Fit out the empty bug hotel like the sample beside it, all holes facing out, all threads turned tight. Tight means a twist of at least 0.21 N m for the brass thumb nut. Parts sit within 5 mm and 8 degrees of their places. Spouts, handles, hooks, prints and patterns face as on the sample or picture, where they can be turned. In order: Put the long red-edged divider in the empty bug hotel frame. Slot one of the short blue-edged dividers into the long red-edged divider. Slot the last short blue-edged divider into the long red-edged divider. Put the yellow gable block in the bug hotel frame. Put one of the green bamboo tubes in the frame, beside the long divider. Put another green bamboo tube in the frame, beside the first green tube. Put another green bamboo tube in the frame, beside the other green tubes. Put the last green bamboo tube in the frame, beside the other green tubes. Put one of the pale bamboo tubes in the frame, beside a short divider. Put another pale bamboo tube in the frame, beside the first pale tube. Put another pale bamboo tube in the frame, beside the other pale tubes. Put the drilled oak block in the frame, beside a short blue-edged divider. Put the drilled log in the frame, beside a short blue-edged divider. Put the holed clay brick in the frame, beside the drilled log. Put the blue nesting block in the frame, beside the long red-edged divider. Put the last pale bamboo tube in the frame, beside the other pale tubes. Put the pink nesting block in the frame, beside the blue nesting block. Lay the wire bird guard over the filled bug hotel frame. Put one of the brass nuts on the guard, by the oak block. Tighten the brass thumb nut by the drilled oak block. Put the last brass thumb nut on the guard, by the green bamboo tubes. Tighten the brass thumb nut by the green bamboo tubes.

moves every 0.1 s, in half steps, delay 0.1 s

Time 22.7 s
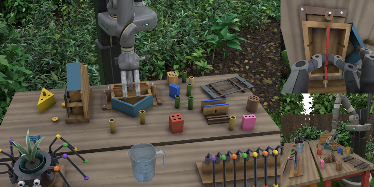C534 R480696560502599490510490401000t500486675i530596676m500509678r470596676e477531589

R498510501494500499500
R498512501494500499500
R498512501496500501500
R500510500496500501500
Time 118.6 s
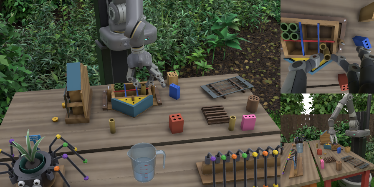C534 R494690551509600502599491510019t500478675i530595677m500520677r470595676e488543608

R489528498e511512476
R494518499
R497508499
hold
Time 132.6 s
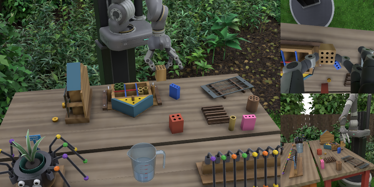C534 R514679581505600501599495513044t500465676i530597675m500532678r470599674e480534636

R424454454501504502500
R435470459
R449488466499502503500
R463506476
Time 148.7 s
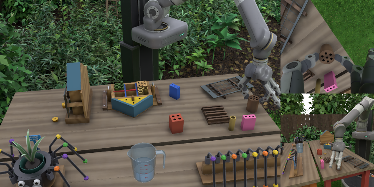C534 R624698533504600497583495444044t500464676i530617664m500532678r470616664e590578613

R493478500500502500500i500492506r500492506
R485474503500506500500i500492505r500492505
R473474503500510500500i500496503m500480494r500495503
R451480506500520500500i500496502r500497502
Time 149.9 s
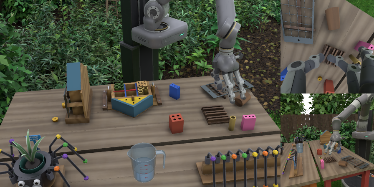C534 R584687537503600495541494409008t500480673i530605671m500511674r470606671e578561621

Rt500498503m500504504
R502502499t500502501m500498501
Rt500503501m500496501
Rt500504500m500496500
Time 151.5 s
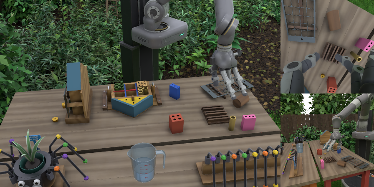C534 R587684538503600495543495410057t500459676i530624658m500539679r470625657e578560623

R567520518504484502500
R584528522504480502500
R593532525503478501500
R594534527501476502500e540538510
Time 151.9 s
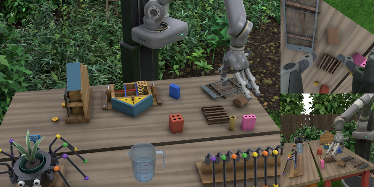C534 R604690543501600499556498417064t500455676i530624658m500542679r470625657e584565623

R576532522501480502500e536536507
R552528514503488501500e523528499
R529524507502494499500
R515524505499496498500
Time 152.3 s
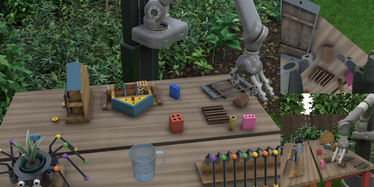C534 R617697547500600500565500424064t500455676i530624658m500542679r470625657e590572624

R508516502
R503506501
hold
hold
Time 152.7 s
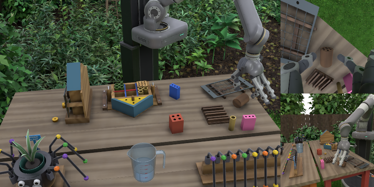C534 R618699547500600500565499424064t500455676i530624658m500542679r470625657e591573624

R500516500t500502500m500498500
R500530500501498502500i500501499m500496499
R499534498t500507499i500499501m500490498r500497502
R499530498t500502499i500501499m500497499r500499500
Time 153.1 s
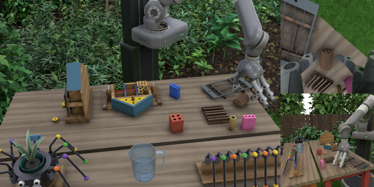C534 R618704547499600500566501425057t500457676i530623659m500538678r470624658e592576622

R497524499t500501500m500502501r500501499
R498518501m500504501
R500512500i500502498
R500506500
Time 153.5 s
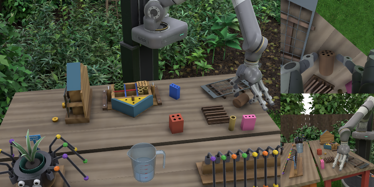C534 R618708547499600500566500425058t500458676i530623659m500539678r470625657e593578621

R500502500
Ri500503497
R500500500
hold
Rt500504500i500502498m500496500
Rt500505500m500495500
Rt500505500m500495500
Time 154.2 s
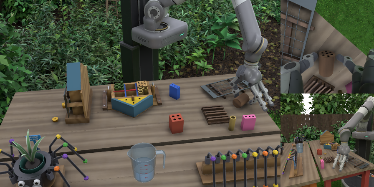C534 R618709547500600500566500425055t500460676i530622660m500537678r470625657e593579621

Rt500505500i500503497m500495500
Rt500505500m500495500
Rt500501500m500499500
Rt500505499i500502498m500492498r500497502
Rt500509497i500499501m500484495r500493506
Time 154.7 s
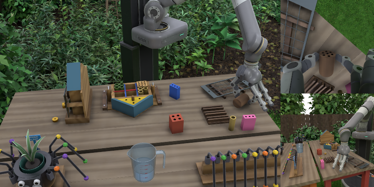C534 R618709547500600500566500425047t500464676i530621661m500534679r470625657e593579621

Rt500513497i500495504m500480494r500493506
Rt500512497i500493506r500492506
Rt500513497i500492506m500480495r500492506
Ri500493505r500492506
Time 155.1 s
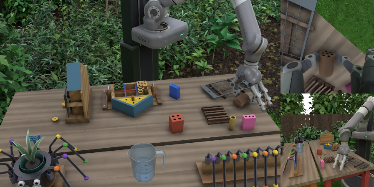C534 R618709547500600500566500425044t500465676i530615665m500532678r470616664e593579621

Rr500492505
Rt500511497i500499501m500483495r500492505
R499494498t500509498m500487497r500492505
R497488499t500507498m500489497r500492505
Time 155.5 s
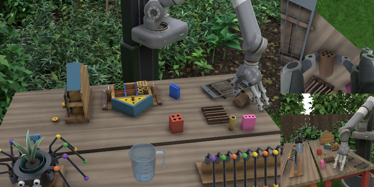C534 R618709547500600500566500425044t500465676i530607671m500532678r470606671e593578621

R496484498t500506499m500491498r500493504
R496480498t500505499m500492498r500497501
R495476496t500504499i500502499m500493498r500500499
R495474496i500503498m500494498r500502498
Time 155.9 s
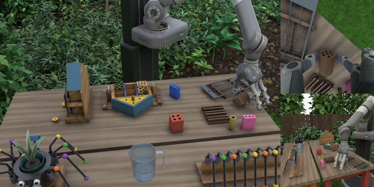C534 R617705546500600500566500425045t500464676i530608670m500533678r470599675e592576621

R495474496502500499500i500504497m500494499r500505497
R496476498t500504499i500504497m500495499r500506497
R498480497i500504497r500506497
R499486498t500503500i500505496r500505497e503498508
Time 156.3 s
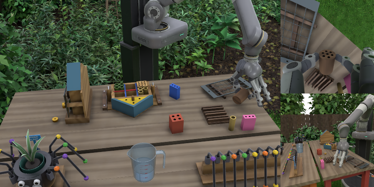C534 R616699545500600501566500425046t500464676i530610669m500533678r470604672e590573622

R499492498r500504498e504502507
Ri500505496r500504498e501500502
Rm500495499
Ri500506496r500502499
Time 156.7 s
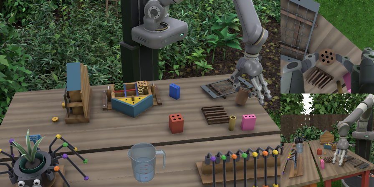C534 R616698545500600501566500425046t500464676i530611668m500533678r470610669e590573622

Rr500501499
Rt500503499
hold
hold
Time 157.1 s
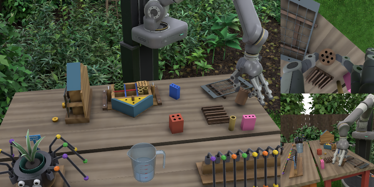C534 R616698545500600501566500425046t500464676i530617664m500533678r470611668e590573622

Rt500506499m500491498r500501499
Rt500511498i500498502m500484496r500497502
Rt500514496i500495504m500480494r500492505
Ri500494504m500480494r500492505
Ri500495504m500479494r500492505
Ri500497502r500493504
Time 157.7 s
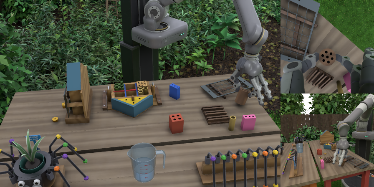C534 R616698545500600501566500425044t500465676i530611668m500532678r470604672e590573622

R500498500i500495503r500494503
R498486501
R498472501t500513497i500496502r500497501
R494470502500498500500i500496502r500497501
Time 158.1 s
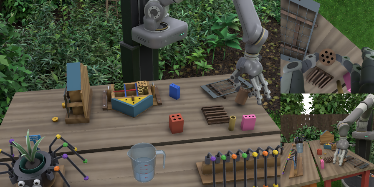C534 R616696545500600501566500425044t500465676i530606671m500532678r470597675e589571623

R488474500502496499500i500495502
R481482500502492496500i500495503
R469490501504488495500i500495502
R456496502508482495500i500495502
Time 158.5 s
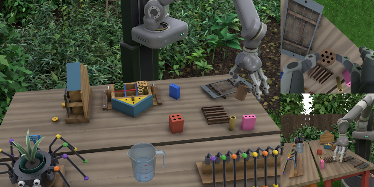C534 R613691546502600502570500428044t500465676i530600674m500532678r470595676e585566622

R447500504509478492500
R441502505509478492500i500497501
R442500507510478493500
R444502506512478492500
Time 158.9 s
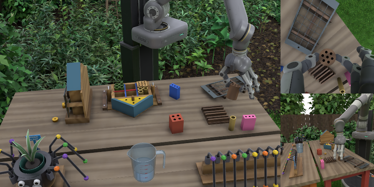C534 R601691547507599509580500441044t500465676i530595676m500532678r470595676e576561615

R443502504512478492500
R440502503511478495500
R443502504511476495500e474500472
R443502504511476495500e477502472
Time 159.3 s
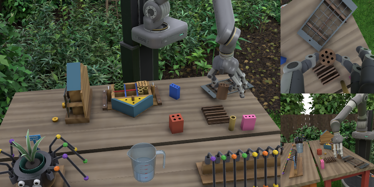C534 R588691548510598519590500456044t500465676i530594676m500532678r470595676e568559608

R443502504512478497500
R443506504512478497500
R446510505512480497500
R453516505511482498500
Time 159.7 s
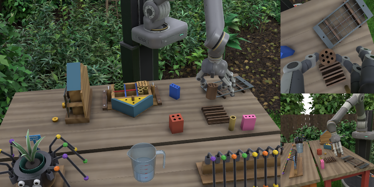C534 R575693549509595529596499473044t500465676i530594676m500532678r470595676e563560601

R459520503509484499500
R469522504507486500500
R478520503504492499500
R488512500503496501500
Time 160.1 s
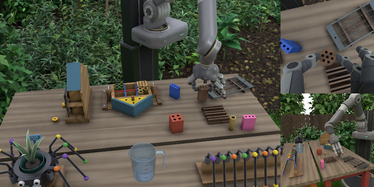C534 R567697550506593536599500484044t500465676i530594676m500532678r470595676e561563596

hold
R502500499500500500500
hold
hold
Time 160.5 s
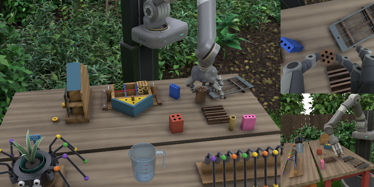C534 R566698550506593537599500485044t500465676i530594676m500532678r470595676e561564595

R500504500502500499500
R501508502502500496500
R498508501
R498506501
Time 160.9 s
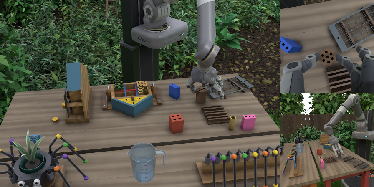C534 R566700550507592538599498485044t500465676i530594676m500532678r470595676e560565594

hold
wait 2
R500500500
R500502500
R500506500
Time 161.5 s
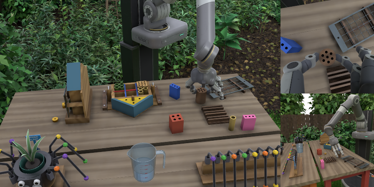C534 R566700551507592537599498485044t500465676i530594676m500532678r470595676e561565593

hold
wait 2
Rt500506499m500489498
Rt500501500m500499500
Rt500499500m500501500
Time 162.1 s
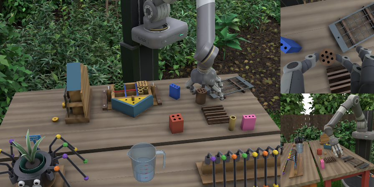C534 R566701550508592537599498485047t500464676i530594676m500534678r470595676e561565593

Rt500497500m500503500
Rt500496500m500503500
Rm500503500
Ri500507497r500507497
Ri500516491r500518490
Ri500517491m500501500r500520489
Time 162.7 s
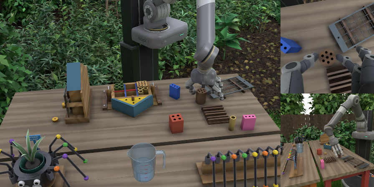C534 R566701551507592537599498485053t500461676i530598675m500537678r470599674e561566593

Rt500499500i500516490r500518488
Ri500514490r500512490
Ri500511491r500505496
Ri500508494r500507494
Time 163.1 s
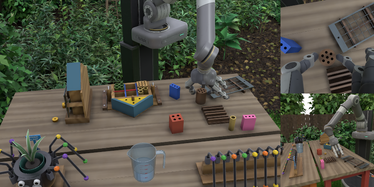C534 R566701551507592537599498485055t500460676i530619662m500538678r470617663e561565593

Rt500492500m500508500r500508493
R500498500r500505496
R500488500
R500474500
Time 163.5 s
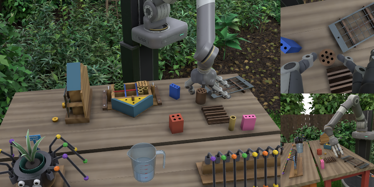C534 R566700551507592538599498485067t500454676i530624657m500544678r470624657e560565593

R500468500498500501500
R498468501496500501500
R500472500491500501500
R499480503487500502500
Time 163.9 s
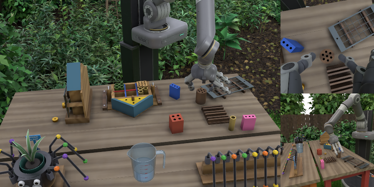C534 R566694550507593535599498485070t500453676i530624657m500545678r470625657e558560598

R502488506479500502500e502470547
R502492506471502503500
R503492508469502504500
R502494506469500504500
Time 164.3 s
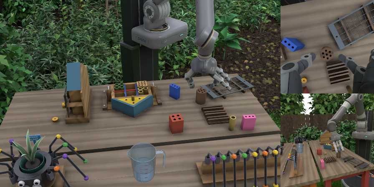C534 R567691551506598517599497484070t500453676i530624657m500545678r470625657e558552610

R502496503473500503500
R502496503482500502500
R499498503489500502500
R500500500496500501500
